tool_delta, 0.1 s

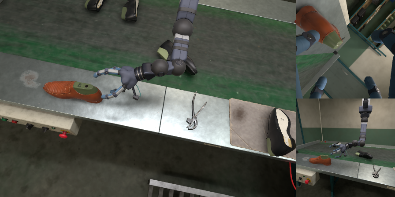R -129 665 391, -91 40 -11, -41 -91 8, 113, tips 0 -64 146, 64 0 147, 0 64 147, -64 0 147. Base. Camera 1551, 8 89 44, 100 -9 0

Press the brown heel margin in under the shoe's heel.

R498482508500500500501t500500500i500500500m500500500r500500500 B500500500
